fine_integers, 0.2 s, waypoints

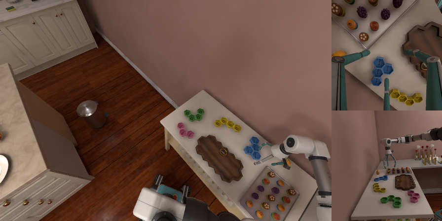R 476 -487 137, -1 1 -100, 21 98 0, 111, tips 0 -61 200, 54 31 200, -54 31 200. Base. Camera 60 12 1087, 49 19 -85, 35 -94 -1
47557,-48736,13746,-3276,-31148,-84,11116,0,-6144,19975,5396,3103,19977,-5397,3102,19977,0,0,0

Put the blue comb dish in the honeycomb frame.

52955,-49243,9717,-4499,-31023,15,9029,0,-5518,19976,4612,2640,19979,-4613,2638,19979,-4,-3,0
